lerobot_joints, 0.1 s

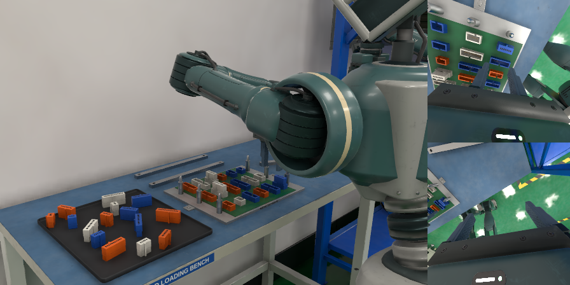R joints 120 74 -92 111 -72 112 -132, 363 -357 272, -1 0 -100, -13 -99 0, 110. L joints 102 12 -105 99 -81 75 9, 399 -18 89, 1 -1 -100, -97 -24 0, 41. Torso joints 335. Base. Camera -439 720 483, 81 -52 -29, -54 -84 1
{"right_j1.pos": 120.2, "right_j2.pos": 73.9, "right_j3.pos": -92.1, "right_j4.pos": 111.0, "right_j5.pos": -71.5, "right_j6.pos": 112.1, "right_j7.pos": -132.3, "right_grip.pos": 100, "left_j1.pos": 101.8, "left_j2.pos": 11.5, "left_j3.pos": -105.3, "left_j4.pos": 99.3, "left_j5.pos": -80.7, "left_j6.pos": 75.2, "left_j7.pos": 8.7, "left_grip.pos": 37, "t1.pos": 335.2, "forward.pos": 0.0, "left.pos": 0.0, "turn_left.pos": 0.0}

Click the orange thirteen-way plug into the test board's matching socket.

{"right_j1.pos": 120.3, "right_j2.pos": 73.9, "right_j3.pos": -92.1, "right_j4.pos": 111.0, "right_j5.pos": -71.5, "right_j6.pos": 112.1, "right_j7.pos": -132.3, "right_grip.pos": 100, "left_j1.pos": 103.9, "left_j2.pos": 21.9, "left_j3.pos": -107.8, "left_j4.pos": 107.5, "left_j5.pos": -81.3, "left_j6.pos": 74.5, "left_j7.pos": 11.5, "left_grip.pos": 61, "t1.pos": 334.9, "forward.pos": 0.0, "left.pos": 0.0, "turn_left.pos": 0.0}
